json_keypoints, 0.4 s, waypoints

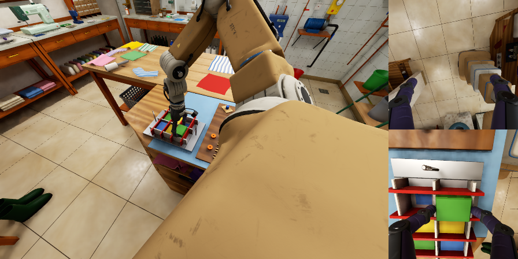R 320 -390 76, 0 1 -100, -12 99 1, 62, tips 0 -39 146, 0 39 147. L 331 336 340, 0 0 -100, 0 -100 0, 126, tips 0 75 146, 0 -74 147. Base. Head -60 50. Camera 55 -67 566, 32 -55 -77, -87 -50 0
{"right": {"points": [320.3, -390.9, 196.2, 325.1, -430.5, 75.9, 315.5, -349.4, 76.5], "thumb": [0.0, -38.9, 146.0], "index": [0.0, 39.3, 147.0]}, "left": {"points": [330.7, 336.0, 459.7, 330.6, 262.9, 339.7, 330.5, 409.0, 339.6], "thumb": [0.0, 74.6, 146.0], "index": [0.0, -74.1, 146.5]}, "base": [0.0, 0.0, 0.000], "head": [-1.045, 0.874]}

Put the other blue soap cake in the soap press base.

{"right": {"points": [320.2, -391.9, 202.2, 325.3, -433.9, 81.8, 315.1, -348.2, 82.5], "thumb": [0.0, -41.1, 146.0], "index": [0.0, 41.6, 147.0]}, "base": [-0.1, 0.0, 0.000]}
